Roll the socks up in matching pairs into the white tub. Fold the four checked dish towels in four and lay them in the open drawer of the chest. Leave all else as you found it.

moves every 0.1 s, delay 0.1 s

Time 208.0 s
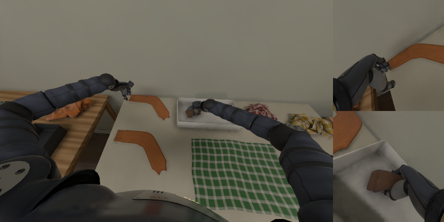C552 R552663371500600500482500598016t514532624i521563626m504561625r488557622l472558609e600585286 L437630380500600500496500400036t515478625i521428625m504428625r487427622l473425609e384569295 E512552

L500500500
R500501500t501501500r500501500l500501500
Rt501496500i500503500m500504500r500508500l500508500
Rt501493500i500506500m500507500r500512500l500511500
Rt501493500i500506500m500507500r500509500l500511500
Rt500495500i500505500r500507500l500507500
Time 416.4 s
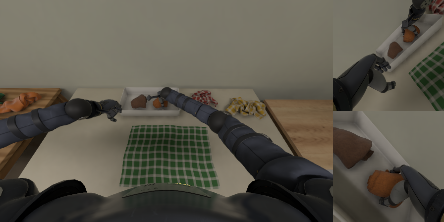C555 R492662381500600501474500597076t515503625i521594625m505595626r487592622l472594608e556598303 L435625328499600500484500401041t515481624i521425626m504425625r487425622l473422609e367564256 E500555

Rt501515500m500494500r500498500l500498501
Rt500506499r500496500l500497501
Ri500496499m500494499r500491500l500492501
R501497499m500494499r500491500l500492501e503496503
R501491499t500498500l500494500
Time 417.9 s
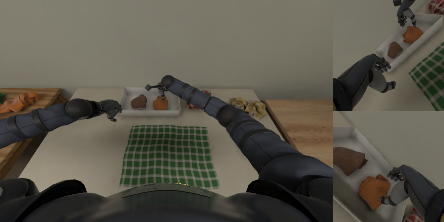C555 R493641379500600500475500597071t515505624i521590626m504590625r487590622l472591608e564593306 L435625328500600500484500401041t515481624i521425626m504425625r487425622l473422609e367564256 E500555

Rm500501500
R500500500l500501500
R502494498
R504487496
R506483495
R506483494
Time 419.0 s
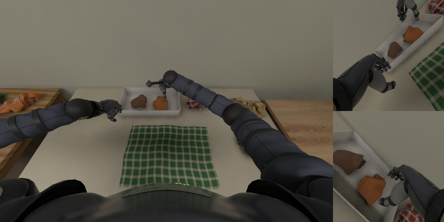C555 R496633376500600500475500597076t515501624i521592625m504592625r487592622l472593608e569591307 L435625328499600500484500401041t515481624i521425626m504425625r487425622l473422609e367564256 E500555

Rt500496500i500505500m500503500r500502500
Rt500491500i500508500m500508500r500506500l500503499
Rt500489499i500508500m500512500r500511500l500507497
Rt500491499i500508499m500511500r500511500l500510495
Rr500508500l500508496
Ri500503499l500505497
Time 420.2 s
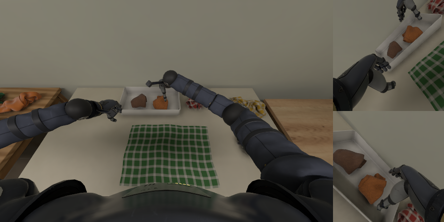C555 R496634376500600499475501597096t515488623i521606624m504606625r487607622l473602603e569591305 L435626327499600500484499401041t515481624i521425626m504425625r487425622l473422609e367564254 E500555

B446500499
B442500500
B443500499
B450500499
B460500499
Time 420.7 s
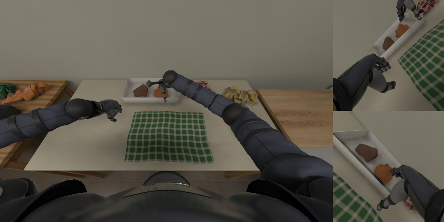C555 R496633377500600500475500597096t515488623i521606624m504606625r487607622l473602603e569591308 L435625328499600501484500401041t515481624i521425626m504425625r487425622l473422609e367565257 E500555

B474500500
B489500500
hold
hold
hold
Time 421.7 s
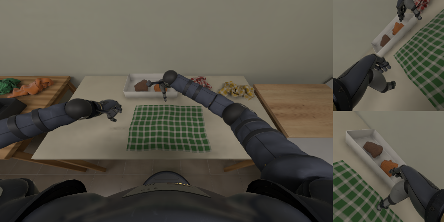C555 R496633377500600500475500597096t515488623i521606624m504606625r487607622l473602603e569591307 L435625328499600500484500401041t515481624i521425626m504425625r487425622l473422609e367565256 E500555

R517502489500502500500t500504501i500496501m500496500r500496500l499499501 L504504501
R522502485500502500500t500508502i500498500m500499500r500496500 L506505500500499500500
R523503484500502500500t500517503i500495501m500497500r500496500l500498501 L507505501500498500500
R525504483500503500500t500504501m500499500r500496500l500498501 L507507502500497500500
R528504482500503500500t500509502i500492502m500496500r500495500l500497502 L506508503
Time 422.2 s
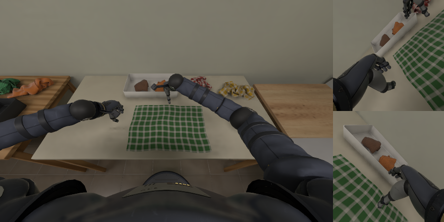C555 R504634371500600500477500597092t515496625i521602625m504604625r487602622l472600605e578594303 L438627329500600500486500401041t515481624i521425626m504425625r487425622l473422609e368567258 E500555

R531505479499503500500t500494499i500497500m500497500r500498500l500497501 L507508503500498500500
R534505477499504500500t500501498i500493499m500491500r500496500l500496502 L508508502500497500500
R536505476500504500500t500498499i500502499m500499500l500499501e535501480 L510509502500497500500
R537506475500504500500t500511501i500495501m500496500r500495500l500498501e536498478 L510510503500497500500
R537506475499504500500t500501499i500495500m500495500r500496500l500496501 L509510503500497500500
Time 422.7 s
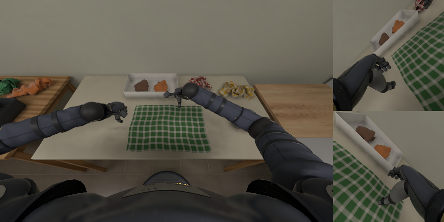C555 R523637358499600500485499599081t515500625i521595626m504597625r487595622l472595607e599596291 L442633330500600500492500400041t515481624i521425626m504425625r487425622l473422609e372573264 E500555

R537505475499504500500t500506499i500491500m500488500r500492500l500495502 L509510503500497500500
R536505476500504499500t500503498i500493499m500488500r500490500l500494501 L509509503500497500500
R535505477500504499500t500508499i500491499m500488500r500488500l500496500 L509508503500497500500
R532505478499503500500t500508500i500496500m500495500r500495500l500497500 L507508502500497500500
R529505480499503500500t500504500i500495500m500495500r500495500l500496500 L507508502500498500500
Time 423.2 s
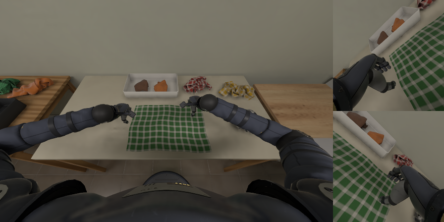C555 R541639346500600501492500600060t515509624i521584625m504583625r488584622l473586609e613595279 L447637332500600500497500400041t515481624i521425626m504425625r487425622l473422609e375578268 E500555

R526504483500503500500t500504500i500495500m500496500r500496500l500495500 L506508502500498500500
R523503485500503500500t500503500m500495500r500495500 L505507502500498500500
R521503486t500504500i500495500m500495500r500495500l500496500 L505505501500498500500
R518503487499502500500t500504500m500497500l500496500 L505504501
R511502492i500499500m500499500 L503503501500499500500
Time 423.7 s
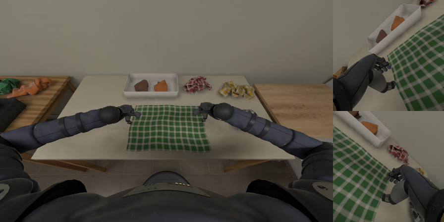C555 R556642336500600500497500600044t515516624i521575625m504575625r488576622l473579609e625589265 L450641333500600500501500400041t515481624i521425626m504425625r487425622l473422609e379582271 E500555

Rt501513498i500493499m500496499
Rt500503500i500498500m500499500
Rt500499500i500501500m500501500
hold
R501505498500501500500m500501500 L498505501
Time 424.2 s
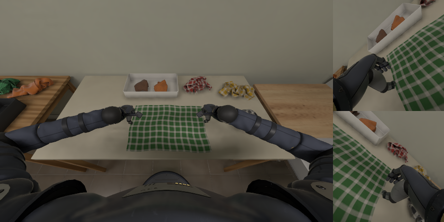C555 R558642335500600499498501600035t515522624i521572625m504573625r488575622l473577609e626588264 L451642333500600500502500400041t515481624i521425626m504425625r487425622l473422609e379583271 E500555

R501511497e500501499 L496512502500501500500
R501517496501501499500 L494517503500502500500
R501520497501502499500 L493519503501502500500
R500523497500502500500 L495522503501502500500
R501524498500502500500 L497525501e502505499
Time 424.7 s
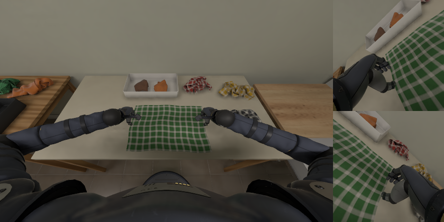C555 R558649333501600500500500600040t515519624i521574625m504574625r488575622l473577609e625590263 L448648334500600500500500400041t515481624i521425626m504425625r487425622l473422609e379584270 E500555

R501524499 L499524500
R500522499 L500521501
R500518500 L500519500
R500514500 L500515500
R500508500 L500508500
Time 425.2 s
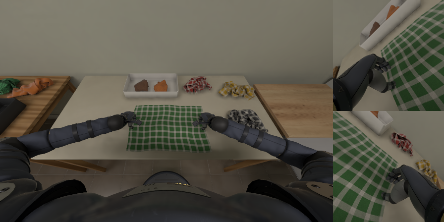C555 R559661333501600500502500600040t515519624i521574625m504574625r488575622l473577609e622595262 L447662335500600500499500400041t515481624i521425626m504425625r487425622l473422609e381589269 E500555

hold
R500500500
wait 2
R500501500 L500501499
R500502500 L500503499
R500503500 L500503500
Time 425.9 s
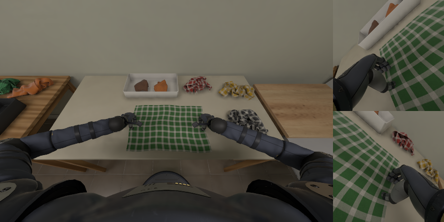C555 R559663333501600500502500600040t515519624i521574625m504574625r488575622l473577609e622596262 L447663335500600500499500400041t515481624i521425626m504425625r487425622l473422609e381589269 E500555

R500503500 L500503500
R500504500 L500503500
Rt500502500i500498500m500498500r500498500l500498500 Lr500503500l500503500
Rt501510499i500496500r500495500l500494500 Lt500491499i500505499m500502500r500506500l500506500
Rt502519496i500491498m500495499 Lt501481496i500510498m500505499
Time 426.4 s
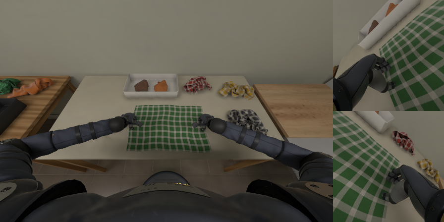C555 R559664334500600500502500600040t515519624i521574625m504574625r488574622l473577609e622596262 L447664335500600501499501400040t515481624i521425625m504426625r487425622l473423609e382590270 E500555

Rt502526493i500488497m500494498r500496500 L500504500t502474493i500514497m501507498l500504500
Ri500489498m500493499r500496500l500497500 L500503500t502478493i500513497m501508498r500504500l500504500
R500502499t500508498r500496500l500496500 Lt501490497i500508499m500505500r500505500l500505500
Rt499497503i500499501r500495500l500495500 Lt500502502i500502501r500505500l500505500
R500502499t499493504i500501501m500499501r500495500l500495500 L500502500t499508504i500499502m500501502r500505500l500505500
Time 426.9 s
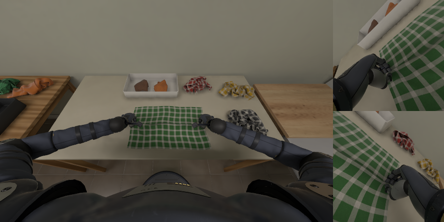C555 R558664333501600500502500600004t517545618i521561623m504565623r488567622l472569609e622597262 L447664335500600500499500400002t517455618i521440622m505435623r487433622l473431609e382590269 E500555

Rt499492503i500502501r500495500l500496500 L500503500t499508504r500504500l500504500
R501503499t500494502i500502501m500499501l500496500 Lt499507503i500498501r500504500l500504500
Rt500495502m500500501r500498500 L499504499t499505502m500500501
R501504500t500495501i500503501m500501501r500501500l500501500 Lt500505501i500496501m500499501r500499500l500499500
Rt499492502i500505501m500503501r500505500l500505500 Lt499508501i500493501m500497501r500495500l500495500
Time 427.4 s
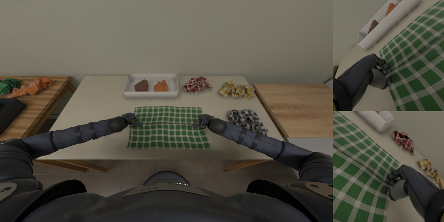C555 R558664333500600501502499600011t516536622i521561624m504564624r488561622l472563609e622597262 L447664335500600501499501400010t516464623i521441624m504437624r487440622l472438609e382590269 E500555

Rt499489502i500507501m500505501r500507500l500508500 Lt499510502i500492502m500495502r500492500l500492500
R500503500t499489502r500506500 Lt500510502i500492502
Rt500489502i501505501m500504501 Lt500509502i500493502m499495502l500496500
R501504500t500491502i501504501m500503501 Lt500508501i500493501m499495501
Rt500492501 Lt500507501i500494501m499495501
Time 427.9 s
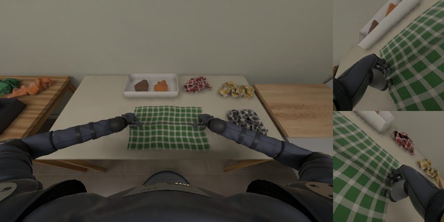C555 R558664334500600501502499600024t515529623i521568625m504568625r488568622l472570609e621597262 L447664335500600501499501400023t515472624i521435625m504434625r487432622l472430609e381590270 E500555

Rt500497501i500499501m500499501r500498500l500498500 L499505500t501504501i500497501m500498501r500501500l500502500
R501504499t501507499i500496499m500498500r500495500l500495500 L499504500t501500500i500499500r500504500l500503500
Rt502518496i499491498m500496499 Lt501491498i500504499m500502499r500506500l500506500
Rt503527491i499487496m500493497 Lt502483496i500509498m500504499
Rt502523491i499488496m500493498r500498500l500498500 Lt502477493i500512497m500506498
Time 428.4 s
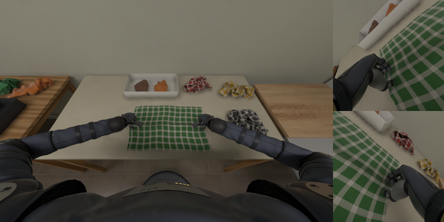C555 R559664333500600500502500600019t515532623i521565625m504567625r488565622l472567609e622596262 L447663335500600501499501400027t515474624i521432625m504432625r487435622l472432609e381590269 E500555

Rt501513495i500492498r500498500l500497500 Lt503472488i500516495m501508498
R500503499t500506498i500495499r500497500 Lt502480491m501507498r500502500l500502500
Rt500503500i500496500m500499501l500497500 Lt501490496i499507498m500504500r500503500l500503500
Rt499499501i500498500m500500501r500497500 L500503500t500496499i499505499m500502500l500503500
Rt499497502i500499500l500498500 L500504500t499500501i499503500m500501501r500503500l500503500
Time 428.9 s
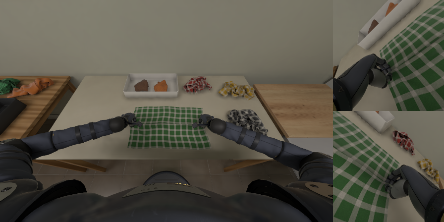C555 R559664333500600501502499600000t517545620i520559624m504561624r488561622l472562609e622597262 L447664335500600501499501400000t517455619i521441623m504439623r487440622l472437609e382590269 E500555

R500504500t499495502m500500501r500497500l500498500 Lt499503502i500502500l500503500
Rt499494502i500501501m500501501 Lt499504502i500500501m500500501r500502500
Lt500504502
Rt500495501i501503501r500501500l500501500 Lt500505502i500498501m500499501r500500499l500499500
Rt500493502i501502501m500500501r500503500l501503500 L499504499t499507502i500496501m500497501r500498500l500497500
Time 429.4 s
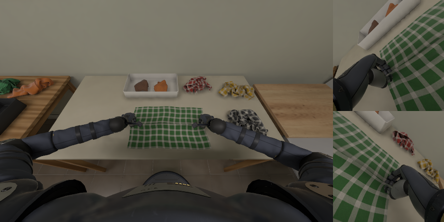C555 R558664334500600501502499600005t515540622i520558624m504560624r488558622l472560609e621597262 L447664335500600501499501400003t516460622i521443624m504440624r487443622l472441609e382590269 E500555

Rt500500501m500501501r500500499l501499500 Lt499507502i501497502m500499502r500497500l500496500
Rt501507498i500498499m500499500r500499500 Lt499507502i501497502r500497500
Rt501514495i499494498m500498499 Lt499507502i501496502m499500502
Rt502516494i499492498m500496499r500498500 L500504499t500502501i500499501m499501501r500501500l500502500
Rt502520490i499489496m500495498r500499500 Lt501494498i500503499m500501499r500507500l500507500
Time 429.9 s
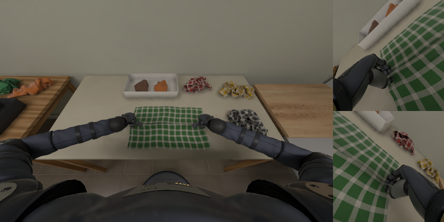C555 R558664334500600501502499600000t516543621i521558623m504559623r488558622l473559609e621597262 L447664335500600501499501400010t515466624i521441625m504441625r487439621l472437609e381590269 E500555

Rt504525487i500486495m500494498 Lt502485495i499508497m500503498
Rt504528484i500484493m500493497r500499500l500499500 L499504500t503476490i499513495m501506497l501505500
Rt504529483 Lt504472487i499515494m500507497
R501505499t504529483i498483493m500493497r500498500l500498500 Lt504469484i499517493m500508497
Ri498483493 L499503500t505468482i499517492
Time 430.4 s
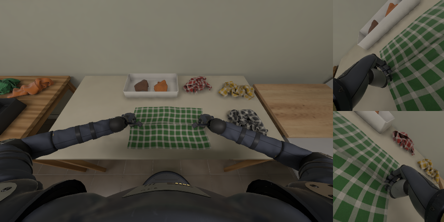C555 R558664334500600501502499600000t516545621i522557624m504557623r488556622l473559609e622597262 L447664335500600501499501400000t516459622i521445624m504443624r487446621l473444609e382590269 E500555

R501504500 Lt505468481i499519491m501510496r500501500l500501500
Ri500482492m501492497l500499500 Lt505468481r500502500l500502500
Rt505529483 L499504500
Li500520491m501510496
Lr500501500l500501500
Ri499481492r500499500
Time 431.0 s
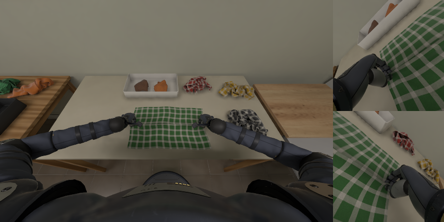C555 R558664334500600501502499600000t515545621i521558624m504557623r488555622l473557609e622597262 L448664335500600501499501400000t515458622i520444625m504444624r487448621l473446609e382590269 E500555

L499503500t505467481
R501499500 L499499500
R501493500 L499493501
R501488500 L499488501i500521490m500510495
R501484500l500499500 L499485500
R501483500 L500483500
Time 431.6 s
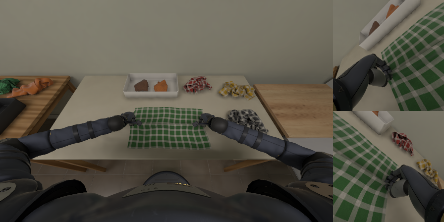C555 R559660333500600500502500600000t515546621i522558624m504557624r488554622l473557609e622595261 L447660335500600500499500400000t516457622i521444625m505444624r487449621l473447609e381589269 E500555

R501481500499500500500 L500482500r500501500l500501500
R501480500 L500480501499501501500
R500478500 L500478501
R500476500 L500477500500500500500
R501475500 L499476499
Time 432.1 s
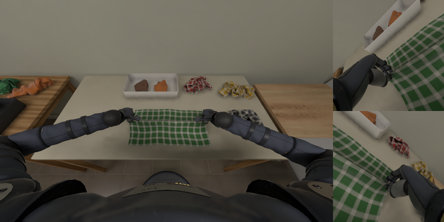C555 R559649333500600499502501600000t515546621i522558624m504557624r488554622l473556609e625592262 L447649335499600499498499400000t516457622i523444625m504444625r487450621l473448609e379585269 E500555

R501474500 L500474499
R500474500 L500474500e496487503
R500474500 L499474501
R501474501 L499475501
R501476500e504488505 L500476500
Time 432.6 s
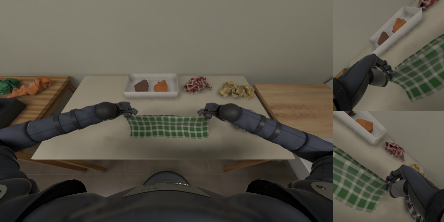C555 R559634333500600499502501600000t515546621i522558624m504557624r488554622l473556609e627586264 L447634335499600500498500400000t516457622i523444625m504444625r487450621l473448609e376578270 E500555

R501477500 L500477500
R500479500m501492497 L499479500
R500481500 L499481500
R500483500 L500482500
R501484501 L500484500
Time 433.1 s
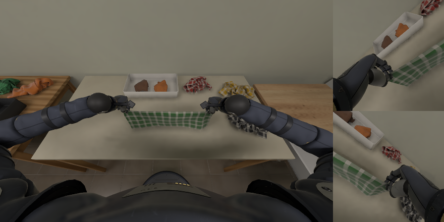C555 R559624333500600499502501600000t515546621i522558624m505557624r488554622l473556609e628582266 L447624335500600500498500400000t516457622i523444625m504444625r487450621l473448609e375574271 E500555

R501486500 L499485500
R500488500 L499487500
R500492500 L500492500
hold
hold
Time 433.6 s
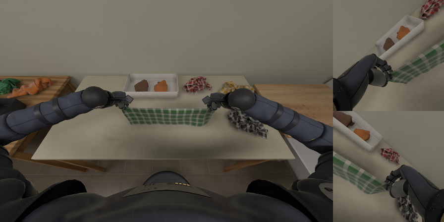C555 R559618333500600499502501600000t515546621i522558624m505557624r488554622l473556609e628580268 L447618335499600500498500400000t516457622i523444625m504444625r487450621l473448609e375572272 E500555

hold
hold
hold
hold
hold
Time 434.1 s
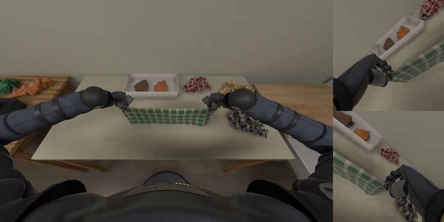C555 R559618333500600499502501600000t515546621i522558624m505557624r488554622l473556609e628580268 L447618335499600500498500400000t516457622i523444625m504444625r487450621l473448609e375572272 E500555

hold
hold
hold
hold
hold
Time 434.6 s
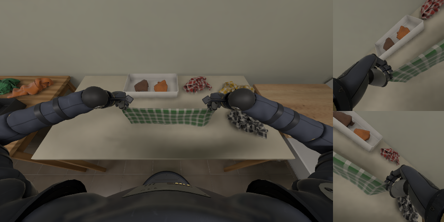C555 R559618333500600499502501600000t515546621i522558624m505557624r488554622l473556609e628580268 L447618335499600500498500400000t516457622i523444625m504444625r487450621l473448609e375572272 E500555

hold
hold
hold
hold
hold
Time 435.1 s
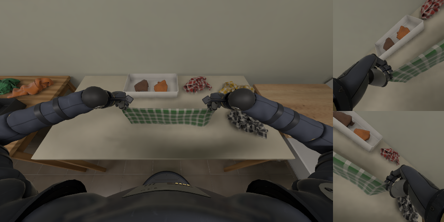C555 R559618333500600499502501600000t515546621i522558624m505557624r488554622l473556609e628580268 L447618335499600500498500400000t516457622i523444625m504444625r487450621l473448609e375572272 E500555

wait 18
R500501508500499500500 L499501507
R500502516 L499502514
R500504517501499501500 L499504515500499500500
R500505514 L499505512
R500506508501499500500 L500506506501499500500
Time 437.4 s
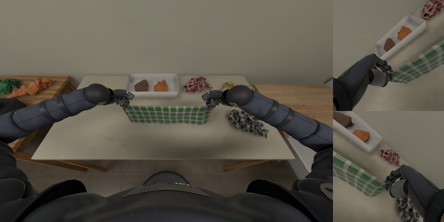C555 R559619339500600500500500600000t515546621i522558624m505557624r488554622l473556609e627581270 L447619340500600500499500400000t516457622i523444625m504444625r487450621l473448609e376573273 E500555

R500507503 L500508501
R500510497502500500500 L500511495502500500500
R500514492503500500500 L500514491503500500500e496501493
R500517488504500500500 L500516486504500500500
R501517486505500500500 L500517484504500500500
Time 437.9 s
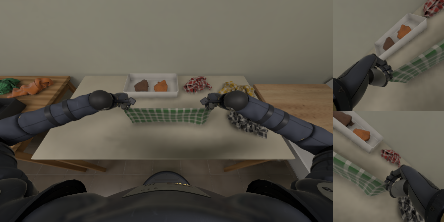C555 R559625339500600503500497600000t515546621i522558624m505557624r488554622l473556609e627583268 L447625339499600503500503400000t516457622i523444625m504444625r487450621l473448609e376575272 E500555

R501517485506500500500 L499518482505500500500
R500518483506500500500 L499517482507500500500
R500518481507500500500 L499517480507500500500
R501517479508500500500 L500517479507500500500
R501517478508500500500 L501518478508500500500
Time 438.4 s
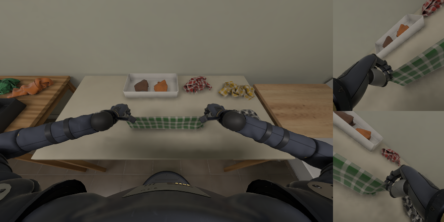C555 R559634330500599515500485599000t515546621i522558624m505557624r488554622l473556609e629585259 L447634329500599514500514401000t516457622i523444625m504444625r487450621l473448609e374578265 E500555

R501518477508500500500e505500482 L500518478508500500500
R501518478508500500500i498480492 L500518478508500500500
R500518479508500500500 L500518479509500500500
R500518479508500500500m500491496r500499500 L500518479508500500500
R500517479508500500500t505529483 L499517479508500500500
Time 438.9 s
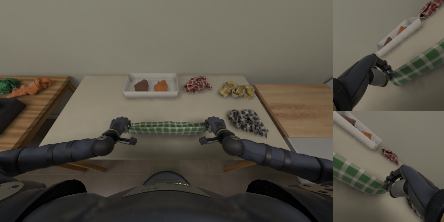C555 R559645318500595531500469595000t515546621i522557625m505557624r488554622l473556609e632587247 L447645317500595531499531405000t517457622i523444625m504444625r487450621l473448609e373584254 E500555

R501517479508500500500l500499500 L500516479508500500500
R501516480508500500500 L500516480508500500500
R501515481507500500500i498479491m500491496r500499500 L500515482507500500500e503508492
R500514483507500500500 L500514482506500500500
R500513484506500500500t506529483 L500513483506500500500
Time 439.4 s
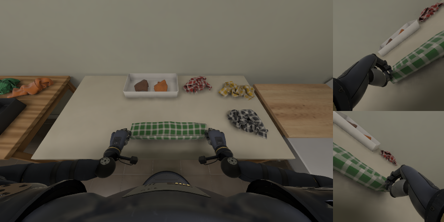C555 R559652308499590543500457590000t513547621i517558625m504556624r488553622l473555609e631589240 L447652308500590543499543410000t517457622i523444625m504444624r487450621l473448609e373588249 E500555

R501512484506500500500 L500512484506500500500
R501510484505500500500m501490496 L499510485506500500500
R501510485505500500500 L499510485505500500500
R500509487505501500500 L500509486505500500500
R500509488504501500500i503477490l500499500 L500509488505500500500
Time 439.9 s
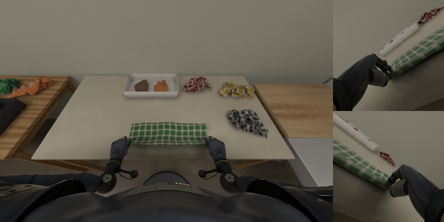C555 R560658300499585552500448585000t514547621i516559625m504556624r488552622l473555609e629592234 L447658299500586552499552415000t517457622i523444625m504444624r487450621l473448609e375593244 E500555

R501509488504500499500 L500508488504499500500
R501508489504500499500t505529482 L500507489503500500500
R500504493503500500500t503529482r500499500 L500505493502500500500
R500501498
hold
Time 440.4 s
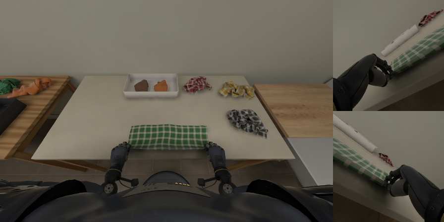C555 R560661295500582558500442582000t518548621i525558626m504555624r488552622l473554609e628595231 L448661295500582557500557418000t517457622i523444625m504444624r487450621l473448609e377596242 E500555

hold
hold
Rt502524486i495480491m500493497r500501500 Lt503471484i497519492m500509496r500499500l500499500
R500499500t499509496i496488496m500497499r500504500l500503500 L499499500t501486494i497510496m500504498r500496500l500496500
Rt498492502i497497499m500502501r500506500l500506500 Lt499502501i499501500m500499501r500493500l500495500
Rt498487503i498499499m500504501r500506500l500506500 Lt500507502i501498500m500498501r500493500l500494500
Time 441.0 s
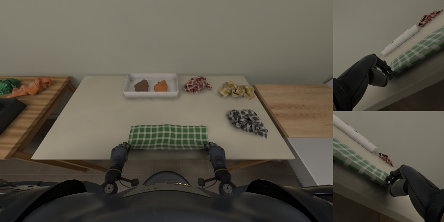C555 R560661295499582558500442582000t517548621i523559626m504554624r488553622l473554609e628595231 L447661295500582557500557418000t515457622i520444625m504444624r487449621l473447609e377596242 E500555

Rt498486503i498498499m500504501 L500500500t499508502i501498500l500495500
Rt498489503 Lr500499500l500497500
Rt499493501i500504500m500504500r500504500l500504500 Lt500506500i500495500m500496500r500496500l500495500
R500499500t500497500i500504500l500504500 Li500496500r500496500
L500499500
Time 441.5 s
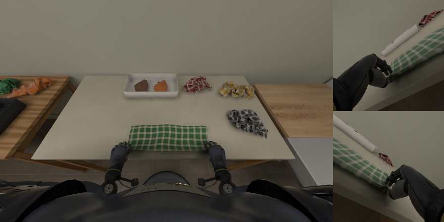C555 R560661295500582558500442582013t514532625i521559625m504560625r488560622l473562609e628595231 L447661295500582557500557418012t515467624i521440625m504440625r487441621l472438609e377596242 E500555

Rt501501499i500501500 Lt500501500
Rt500497500i500504500m500504500r500504500l500504500 Lt500504500i500496500m500496500r500496500l500496500
Ll500496500
Rt500497500
hold
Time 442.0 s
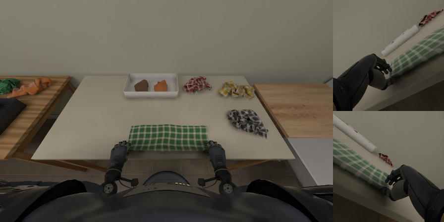C555 R560661295500582558500442582021t515529624i521565625m504565625r488565622l472567609e628595231 L447661295500582557500557418022t515472624i521435625m504435625r487435621l472433609e377596242 E500555

hold
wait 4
R500498492 L500498491
R500497483e503495498 L500497483
R500495480 L500495481
R500493483 L500493483
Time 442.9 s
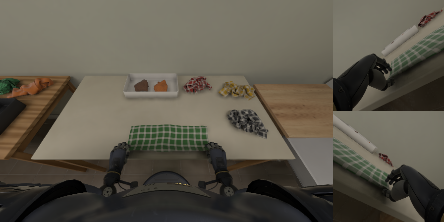C555 R560660292500582558500442582022t515529624i521565625m504565625r488566622l472568609e628594230 L447660291500582557500557418022t515472624i521434625m504435625r487435621l472432609e377596240 E500555

R500490487 L500490487e497496498
R500486491 L500486491
R500479493 L500479494
R500473495t500499500i500501500r500501500l500501500 L500474494
R500474497498497499500 L499474496499502500500
